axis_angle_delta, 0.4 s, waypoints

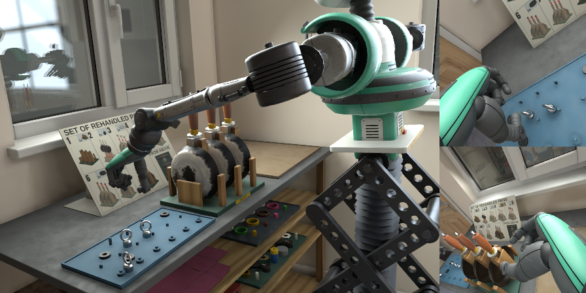R 389 -182 383, 2 88 -47, 100 -2 0, 21, tips 14 22 125, 15 72 126, 6 43 74, -10 40 66, -22 39 59. L 449 495 143, -1 0 -100, -100 -7 1, 21, tips 17 -22 106, 17 -72 108, 6 -44 74, -10 -40 66, -21 -39 60. Base. Camera -275 1145 490, 55 -80 -25, -83 -56 -6

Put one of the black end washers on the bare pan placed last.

right position: 0.0 0.0 0.0; thumb: 0.0 0.0 0.0; index: 0.0 0.0 0.0; middle: 0.0 0.0 0.0; ring: 0.0 0.0 0.0; little: 0.0 0.1 0.0
left position: -0.5 8.8 -9.0; rotation: 0.01 -0.05 -1.00 15.7; gripper: 2.3; thumb: 0.0 0.1 0.0; index: 0.0 -0.1 0.0; middle: 0.0 0.0 0.0; ring: 0.0 0.0 0.0; little: 0.0 0.0 0.0
base: 0.0 0.0 0.0
